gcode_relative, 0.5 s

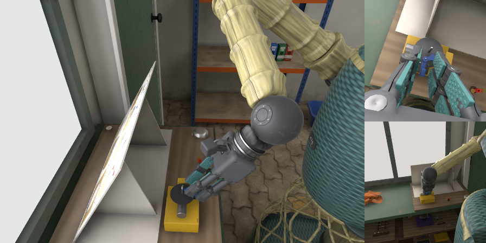R 513 266 126, 56 8 -83, 14 -99 0, 22. Camera 482 617 580, 15 -78 -61, -98 -19 0

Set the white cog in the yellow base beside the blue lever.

G91 G1 X0.0 Y0.0 Z4.8 A0.0 B0.0 C0.0 S22.0
